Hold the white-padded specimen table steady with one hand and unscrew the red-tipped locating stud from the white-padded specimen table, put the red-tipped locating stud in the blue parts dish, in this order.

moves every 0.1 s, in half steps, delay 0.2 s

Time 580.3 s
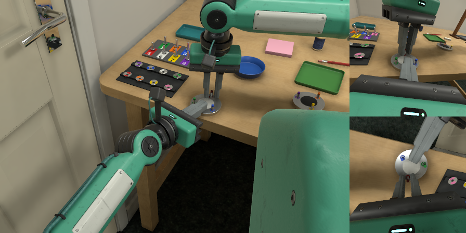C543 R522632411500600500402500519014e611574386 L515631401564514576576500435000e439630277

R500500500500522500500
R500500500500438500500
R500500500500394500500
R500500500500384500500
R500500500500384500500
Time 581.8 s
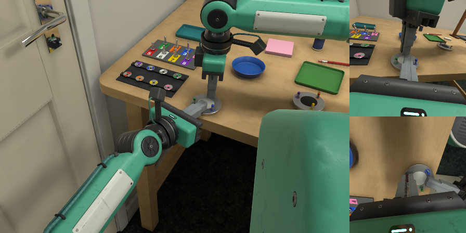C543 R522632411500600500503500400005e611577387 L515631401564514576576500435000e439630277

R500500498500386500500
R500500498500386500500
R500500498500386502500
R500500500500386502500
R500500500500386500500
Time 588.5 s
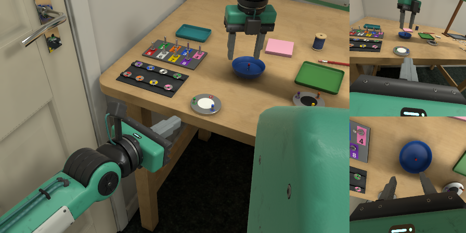C543 R542619432500600500600500503067e619567378 L499620376563517575577500436000e411611259

R433504420498506500500
R437508423500504500500
R445510433500504500500
R455514445
R469516462498502500500
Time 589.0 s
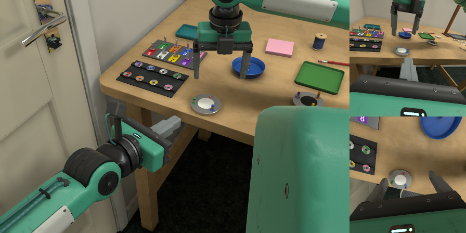C543 R523621411501600501600500498099e612577386 L499620376563517575577500436000e411611259

R482514474
R492508486
R499502494
hold
hold
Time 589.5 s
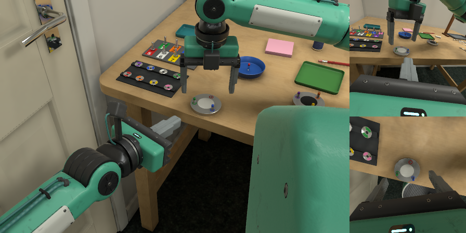C543 R518624405501600500600499497099e609584389 L499620376563517575576500436000e411611259

R500498498
hold
R500506498
R498522498
R498538498502502502500
R498546498
R500540498
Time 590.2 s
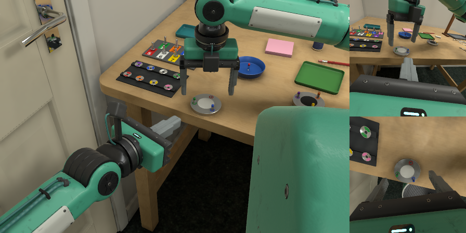C543 R518627405501600500600499497099e609582389 L499620376563517575577500436000e411611259

R500528498
R500514498
hold
hold
R500498498500500500460
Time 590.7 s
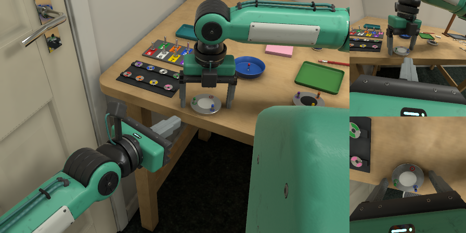C543 R518636405500600500600500496099e610581388 L499620376563517575577500436000e411611259

R500498498500500500460
R500498498500500502460
R500498498500500502490
R500496498500500500490
R501488496500500500490
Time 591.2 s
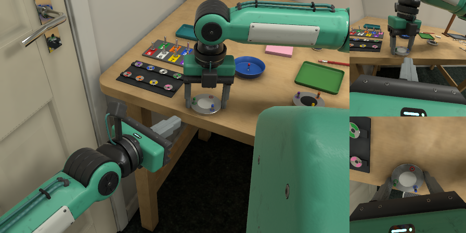C543 R518636405500600500600500497075e610581388 L499620376563517575576500436000e411611259

R501478496
R500478498
R500488498
R500494498
hold
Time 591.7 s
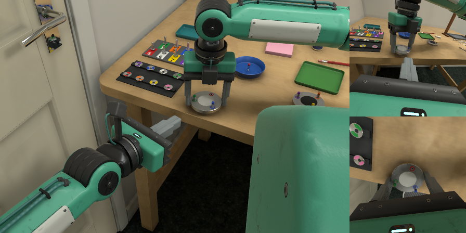C543 R518633405500600500600500497075e610581388 L499620376563517575576500436000e411611259

hold
hold
R506492499500520500500
R512492500500544500500
R520492504500568500500
R526492505500584498500
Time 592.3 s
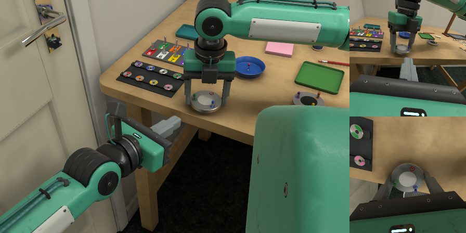C543 R518632406500600500599500487075e611579387 L499620376563517575576500436000e411611259

R527492507500596498500
R528494505500600500500
R529494506500602500500
R531494506500602500500
R529494507498602500500
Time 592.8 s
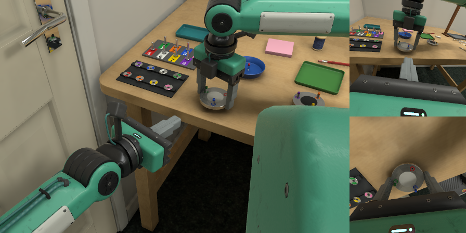C543 R525632408500600500558500419075e615567381 L499620376563517575576500436000e411611259

R529496507498602500500
R529498507500604498500
R529496507500604498500
R528496505500602500500
R527498507500602500500
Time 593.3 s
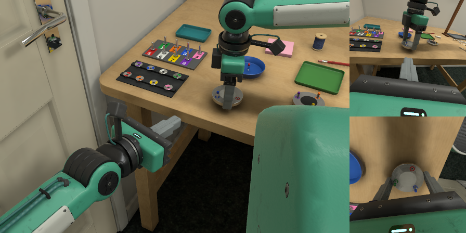C543 R533632410500600500468500405075e618557375 L499620376563517575576500436000e411611259

R529500506500602500500
R529500507500602500500
R528500505500594500500
R524500504500584500500
R518504503500564500500 L501498496
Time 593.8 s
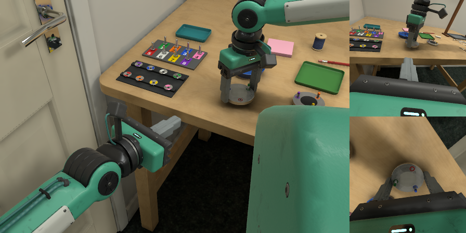C543 R540633413500600500405500469075e618548369 L499620376563517575576500436000e411611259

R512504502500544500500
R506506499500522500500
R502506498500508500500
R500504498
hold
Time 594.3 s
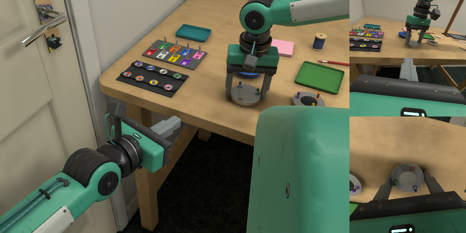C543 R544635414500600500401500512075e618545368 L499620376563517575577500436000e411611258

hold
R500496498
hold
hold
hold
R500498498500500500523
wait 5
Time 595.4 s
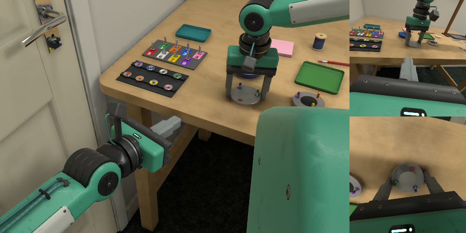C543 R544635414500600500401500512075e617545368 L499620376563517575576500436000e411611258

hold
hold
R501490496
R501468496
R501440496
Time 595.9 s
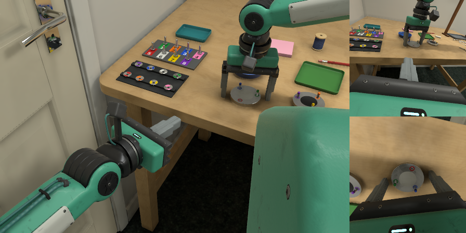C543 R544635414500600500401500512098e617545368 L499620376563517575577500436000e411611258

R501412496
R500396498
R500398498
R500420498
R500456498
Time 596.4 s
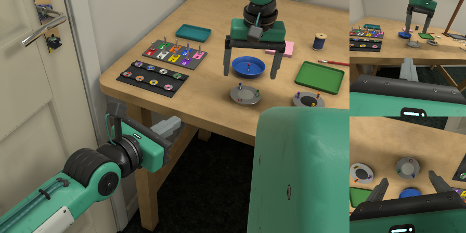C543 R543614413500600500401500512098e619540361 L499620376563517575576500436000e411611258

hold
hold
hold
hold
L503498496500500500540
L501498496500500500540
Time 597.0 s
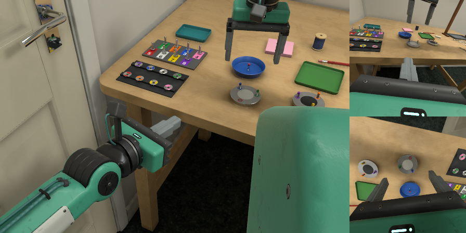C543 R543608414500600500401500512098e619538360 L499620376563517575577500436000e411611259

L501498496500500500540
L500498498500500500535
hold
hold
L503496496
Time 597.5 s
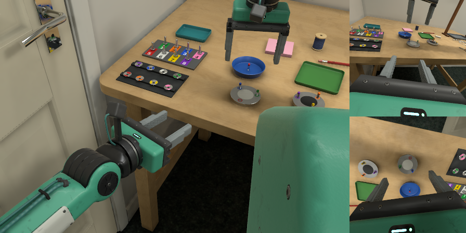C543 R543608414500600500401500512098e619538360 L499620376563518575576500436060e412611259

hold
hold
hold
hold
L501498496
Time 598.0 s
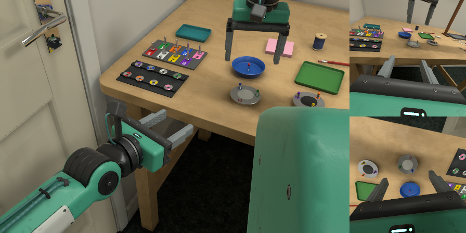C543 R543608414500600500401500512098e619538360 L499620376563518575576500436060e412611259

hold
hold
hold
hold
hold
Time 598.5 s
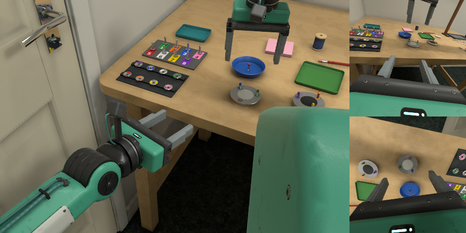C543 R543608414500600500401500512098e619538360 L499620376563518575576500436060e411611258

done
